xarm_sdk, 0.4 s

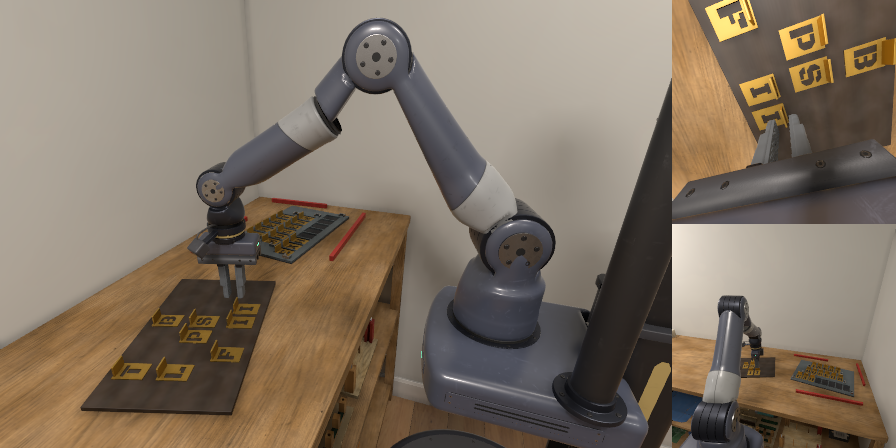R 556 99 53, 0 -1 -100, 96 29 0, 17. Base. Camera 162 636 468, 29 -88 -39, -95 -32 1
arm.set_servo_cartesian([555.9, 99.0, 53.2, 179.9, 0.3, 106.7])
arm.set_gripper_position(130)
base.move(0.0, 0.0, 0.0)

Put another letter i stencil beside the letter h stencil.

arm.set_servo_cartesian([556.4, 96.6, 53.4, 179.9, 0.3, 106.7])
